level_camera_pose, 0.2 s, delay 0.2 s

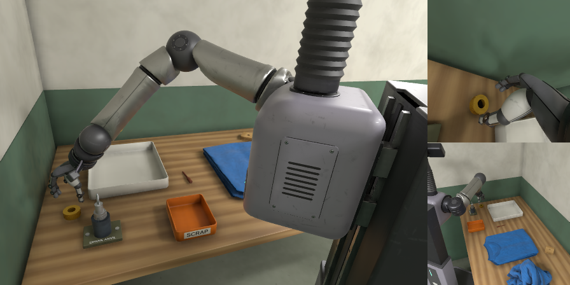R -356 460 594, 0 100 0, -97 0 26, 61, tips 13 2 105, 19 74 106, 5 77 105, -8 34 55. Base. Camera 526, 3 43 90, 100 -7 0
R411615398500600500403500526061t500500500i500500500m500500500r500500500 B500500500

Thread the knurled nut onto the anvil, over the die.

R411624398500600500403500526035t501523499i500491500m500489499r500500498
